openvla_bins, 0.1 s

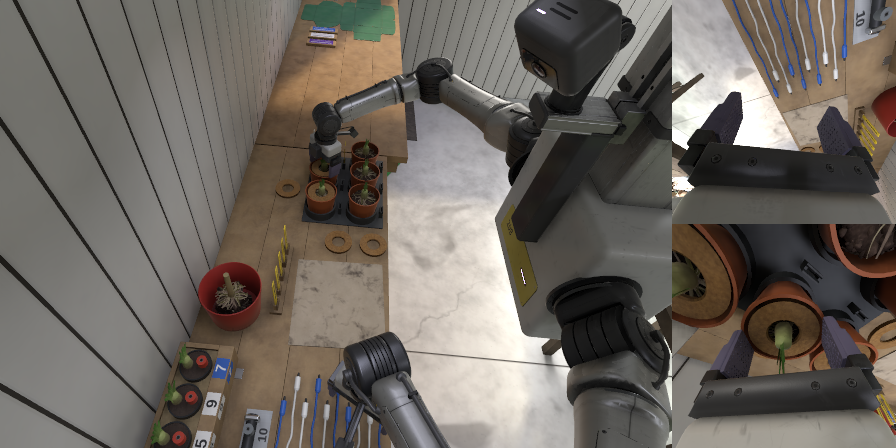R -37 -192 1281, -6 65 76, 65 60 -46, 86. L 45 304 674, -6 65 76, -82 -46 33, 94. Base. Camera 956, 6 -65 -76

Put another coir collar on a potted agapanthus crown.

128 128 128 128 128 128 255 128 128 128 128 128 128 254 128 128 128
